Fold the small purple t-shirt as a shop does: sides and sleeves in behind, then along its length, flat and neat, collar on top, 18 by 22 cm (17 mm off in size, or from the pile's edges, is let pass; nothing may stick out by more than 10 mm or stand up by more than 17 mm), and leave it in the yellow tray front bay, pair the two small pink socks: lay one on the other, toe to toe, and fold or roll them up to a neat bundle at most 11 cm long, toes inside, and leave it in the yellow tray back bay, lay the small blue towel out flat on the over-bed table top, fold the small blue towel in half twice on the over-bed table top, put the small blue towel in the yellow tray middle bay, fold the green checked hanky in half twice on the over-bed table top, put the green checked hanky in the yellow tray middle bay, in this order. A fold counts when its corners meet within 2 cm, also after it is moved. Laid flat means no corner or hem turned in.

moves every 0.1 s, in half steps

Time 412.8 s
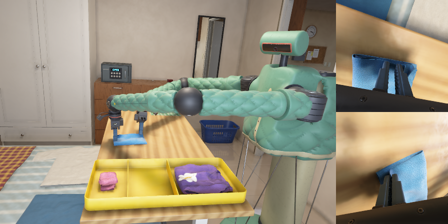C516 R464633575502586450525451417003e536571705 L430635557501600505474495596012e525551473

hold
L502498498
hold
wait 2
L500498512502500500539
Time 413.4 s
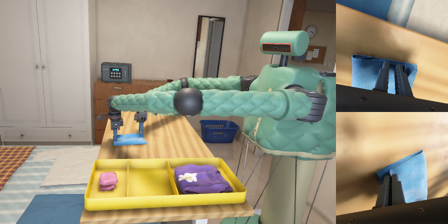C516 R464633575502586450525451417003e536571705 L430636557501600505474495596012e525551473

L497498525
L497498525
L498498514
L500498504
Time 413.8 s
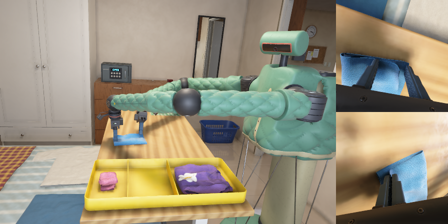C516 R464633575502586450525451417003e536571705 L429636561502600506474495596052e524553477

L502498500500500502497
L502492498
L502484498500500500500
L506470499500500498500
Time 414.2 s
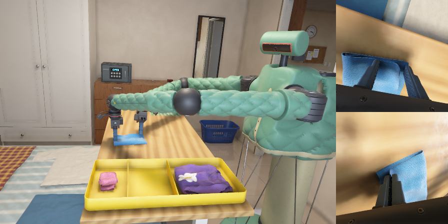C516 R464633575502586450525451417003e536571705 L429635561501600505474495597049e524552477

L510458499498500496500e495492527
L514450496495500495500e497486527
L518452496493500495500e497486527
L517462494495500495503
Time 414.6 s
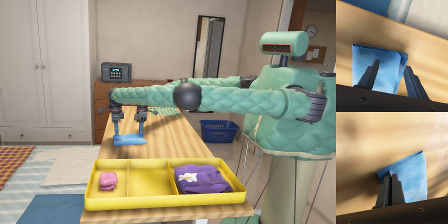C516 R464633575502586450525451417003e536571705 L431625561505600502474499597049e524546478

L513478494
L508490497500500496500
hold
hold
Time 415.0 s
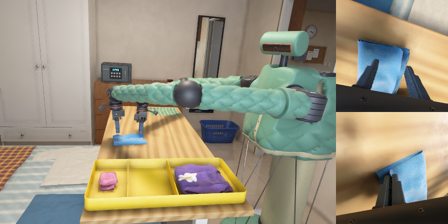C516 R464633575502586450525451417003e536571705 L433623561507600501474501597052e524545478

L504496498
hold
hold
hold
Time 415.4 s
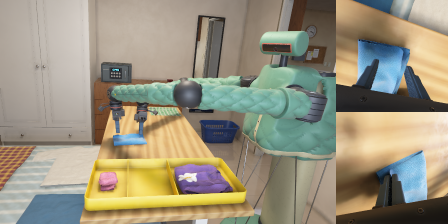C516 R464633575502586450525451417003e536571705 L433623561507600501474501597052e524545478

L495502505504500503469
L489508509507500505500
L485518512509500507500
L485524512509498507500
